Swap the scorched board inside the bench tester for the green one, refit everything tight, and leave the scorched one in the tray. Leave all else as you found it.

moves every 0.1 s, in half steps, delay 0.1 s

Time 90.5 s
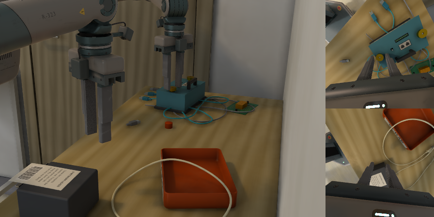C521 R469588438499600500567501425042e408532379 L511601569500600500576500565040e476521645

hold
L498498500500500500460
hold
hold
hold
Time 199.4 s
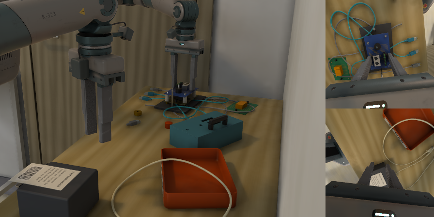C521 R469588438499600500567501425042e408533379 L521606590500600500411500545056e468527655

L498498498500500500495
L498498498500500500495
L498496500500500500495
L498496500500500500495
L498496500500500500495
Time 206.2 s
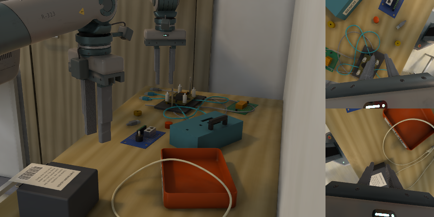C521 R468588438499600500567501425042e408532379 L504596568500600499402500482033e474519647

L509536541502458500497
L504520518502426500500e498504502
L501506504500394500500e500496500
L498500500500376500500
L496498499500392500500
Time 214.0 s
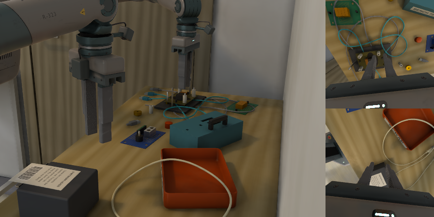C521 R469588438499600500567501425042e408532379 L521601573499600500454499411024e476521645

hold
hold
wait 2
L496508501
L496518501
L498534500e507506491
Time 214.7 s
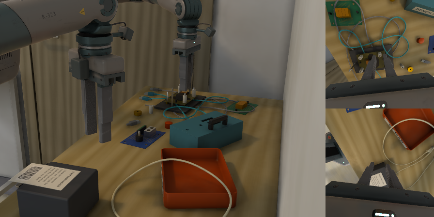C521 R469588438499600500567501425042e408532379 L522603574500600500454500411024e476522645

L500544498
L500542498
L498534498
hold
L496508501
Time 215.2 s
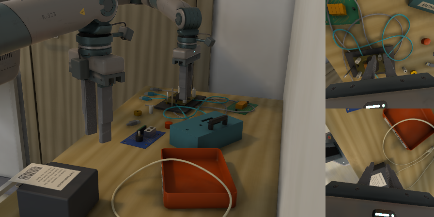C521 R469588437499600500567501425042e408533379 L522610574499600500454500411024e477525644

hold
L498498500500500498495
hold
L498498500500500500495
hold
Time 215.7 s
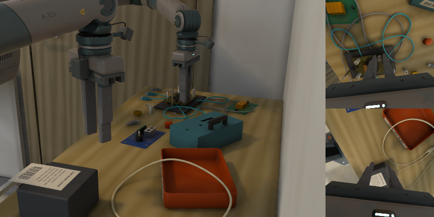C521 R468588438499600500567501425042e408533379 L522612574500600500454500411019e477525644

L498498500500500500495
hold
hold
hold
L498488498500500500496
L498476498
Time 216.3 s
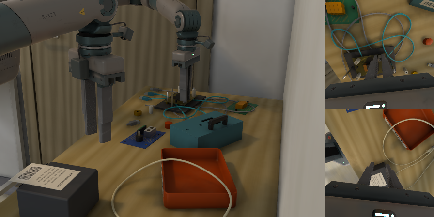C521 R468588438499600500567501425042e408533379 L522612574500600500454500411013e477525644

L498454498
L498442500
L496442501
L498454500
L496472499
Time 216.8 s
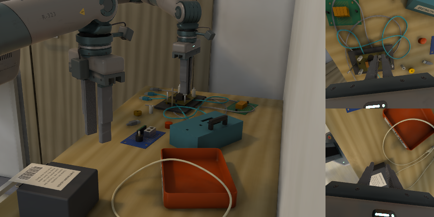C521 R468588438499600500567501425042e408533379 L522605574500600500454500411013e476523645

L498486498
hold
hold
hold
L498496484
L497496462
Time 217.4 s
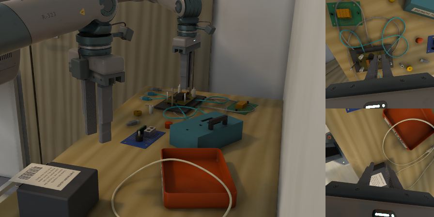C521 R469588437499600500567501425042e408533379 L522601574500600500454500411013e476522645

L494504426e540488438
L495516398e552492419
L494528376e559496399
L492536366e560504389
L492540364e557508382
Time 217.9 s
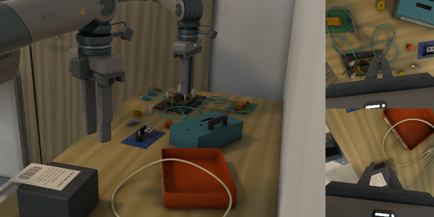C521 R469588437499600500567501425042e408532379 L522603559500600500454500411013e484520633

L491542368
L491550388
L493556414
L495550450
L497538478
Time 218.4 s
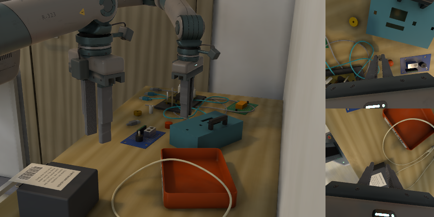C521 R468588437499600500567501425042e408532379 L521613533500600501454500411013e494523611

L499520494
L498508500
hold
hold
hold
hold
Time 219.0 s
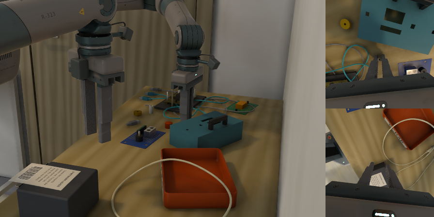C521 R468588437499600500567501425042e408532379 L521618530500600500454500411013e495526608

L498500500500500500516
hold
hold
hold
L498490500
L498476500
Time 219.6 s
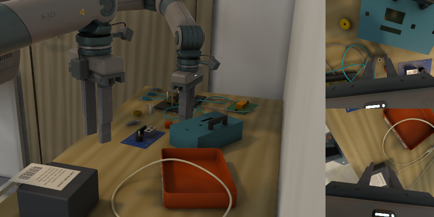C521 R468588437499600500567501425042e408532379 L521618530500600500454500411029e495526608

L499456510
L504434528e489466524
L508430557500500500496
L512442589
L517460613
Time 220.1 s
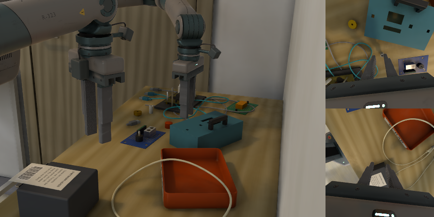C521 R468588437499600500567501425042e408532379 L521609534500600500454500411025e493521612

L520468624e460496594
L521472628e456494593
L519470629
L519476627
L519482627
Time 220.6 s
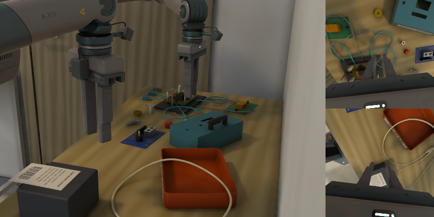C521 R469588438499600500567501425042e408532379 L525603556500600500454500411025e484520633

L519494627
L518506623
L516512607e464514549
L513512581
L507506550
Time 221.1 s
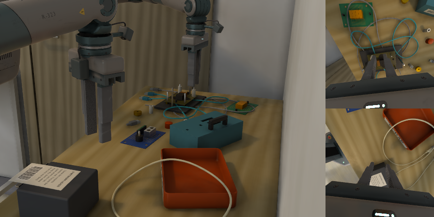C521 R468588438499600500567501425042e408532379 L530602585499600499454499411025e474523649

L503502524
L499498508
hold
hold
hold
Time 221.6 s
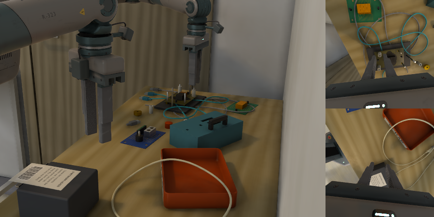C521 R469588437499600500567501425042e408532379 L531603592500600500454500411025e471524651

L498506498
L498516498
L498534498
L498544498
L498544498
L498532500
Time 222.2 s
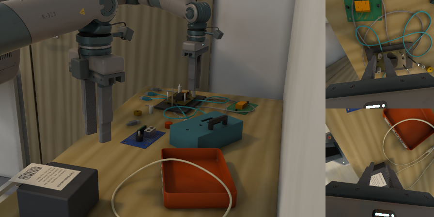C521 R469588438499600500567501425042e408532379 L531608592499600500454500411025e472526651

L498518500
hold
hold
L496498499500500500495
hold
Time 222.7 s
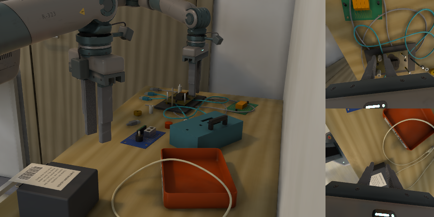C521 R468588438499600500567501425042e408532379 L531612592500600500454500411025e472527651

L496498499500500500495
hold
L498498500500500498495
hold
L498498500500500500496
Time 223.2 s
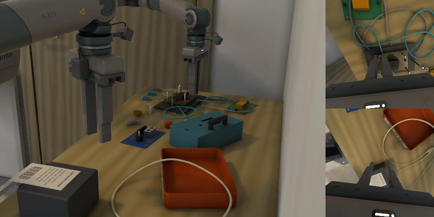C521 R469588438499600500567501425042e408532379 L531612592500600500454500411013e472527651

hold
L498498498500500500496
hold
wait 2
L498488498
L498476498
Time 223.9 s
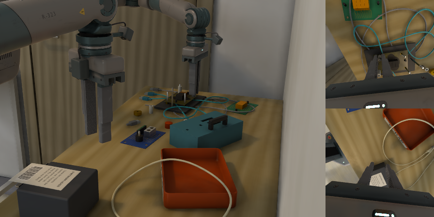C521 R468588438499600500567501425042e408532379 L531612592500600500454500411013e472527651

L498454498
L498440500e499474496
L498440500e499474496
L498454500e501482496
L498472498
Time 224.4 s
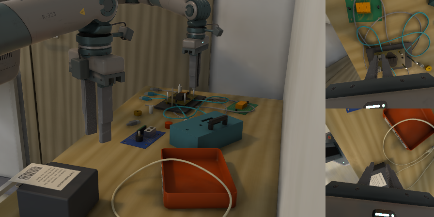C521 R468588438499600500567501425042e408533379 L531604592500600500454500411013e471524652

hold
hold
hold
L486490488
L472482473
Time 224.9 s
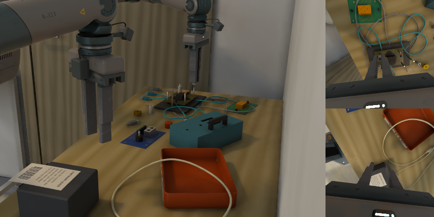C521 R469588438499600500567501425042e408532379 L531601592500600500454500411013e471523652

L451466448
L434454428
L420446412e517470474
L413448405e522466465
L408468399e527468458
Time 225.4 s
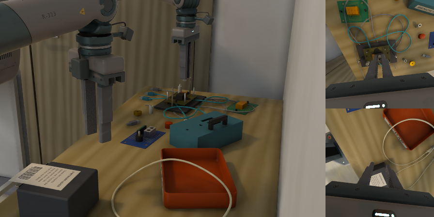C521 R468588438499600500567501425042e408532379 L522595581501600500454500411013e472520650

L406496401
L413536407
L420568416
L425590421
L430596425
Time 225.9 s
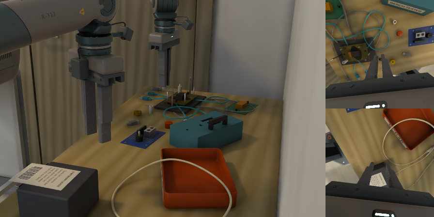C521 R468588437499600500567501425042e408532379 L502598559500600501454501411013e478517641

L441594437e542530436
L456588453
L472568473
L487546490
L494524497
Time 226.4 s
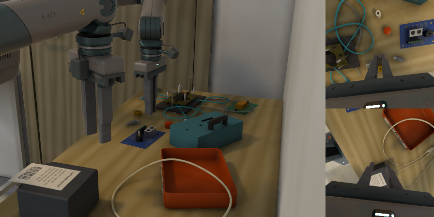C521 R468588437499600500567501425042e408532379 L493615549500600500454500411013e486523630

L498508500
hold
hold
L498500500500500500516
hold
hold
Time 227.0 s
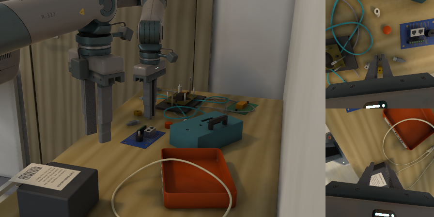C521 R468588437499600500567501425042e408532379 L492618548500600500454500411013e486525629

hold
L498488500
L498470500
L506448513
L517428538
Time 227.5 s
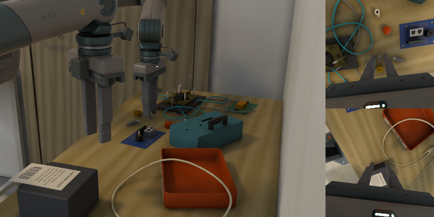C521 R468588437499600500567501425042e408532379 L492616548500600500454500411029e486525630

L531420568500500500496
L545424595
L553436612e439488585
L559450623
L561468627
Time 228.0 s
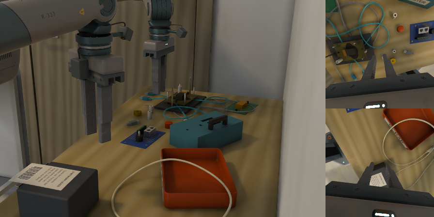C521 R468588438499600500567501425042e408532379 L501601565500600499454499411025e477520644

L563488629
L561506629
L561518627e456522546
L553520612
L542516587
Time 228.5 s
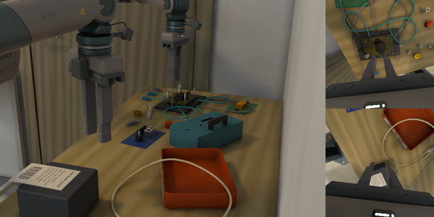C521 R469588438499600500567501425042e408532379 L514601592499600499454499411025e464525659

L525510555
L512504529
hold
hold
hold
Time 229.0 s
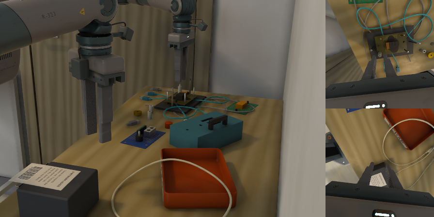C521 R469588438499600500567501425042e408532379 L519603602500600500454500411025e460527663

hold
hold
L497498496
hold
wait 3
L498506498
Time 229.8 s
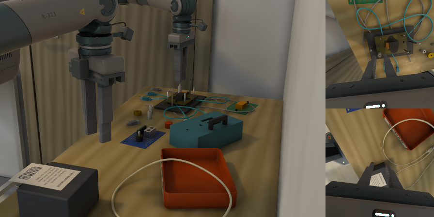C521 R469588438499600500567501425042e408532379 L519603601500600500454500411025e460527663

L498516498
L498532498
L498544498
L498542498
L498534500
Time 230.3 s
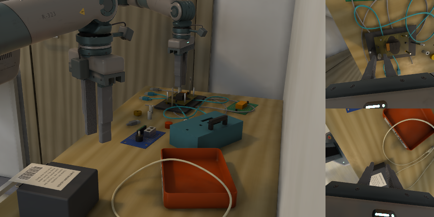C521 R469588438499600500567501425042e408532379 L519607601500600500454500411025e460528662

L498518498
hold
hold
L498498498500500500495
hold
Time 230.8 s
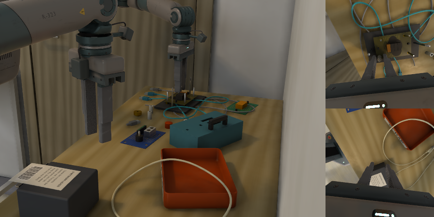C521 R469588438499600500567501425042e408532379 L519612601500600500454500411024e461529662

L498496500500500500495
hold
L498496500500500500495
hold
hold
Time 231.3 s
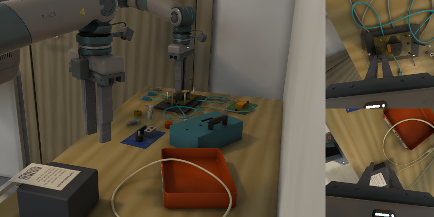C521 R469588438499600500567501425042e408532379 L519612601500600500454500411013e461529662

L498498498502500500496
hold
hold
L496498499500500500504
hold
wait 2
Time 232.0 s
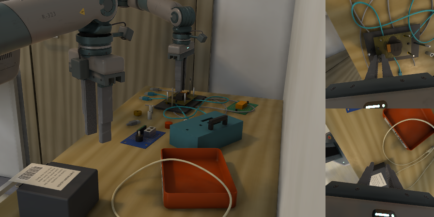C521 R469588438499600500567501425042e408532379 L519612601500600500454500411012e461529662

L498488498
L498476498
L498454498
L498440498
L498442498
L498454500e498482500
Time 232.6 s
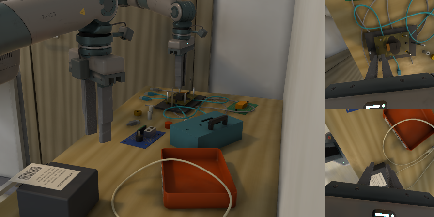C521 R469588438499600500567501425042e408532379 L519608601500600500454500411012e461528662

L498472500
hold
hold
hold
L487494490
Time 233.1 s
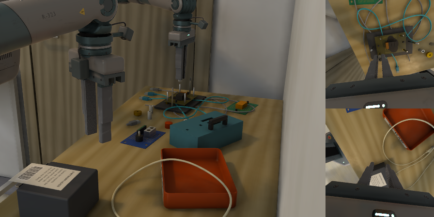C521 R469588438499600500567501425042e408532379 L519601601499600500454500411012e460526662

L475494477
L454500456
L435512438
L419522422
L410528415
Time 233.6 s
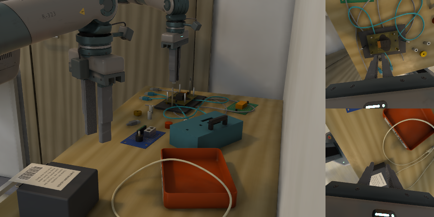C521 R468588438499600500567501425042e408532379 L513601595500600501454501411012e461526662

L408532413e532496470
L408532413498500500500e537494463
L408532413e543490456
L410534417e548498449
L427542435
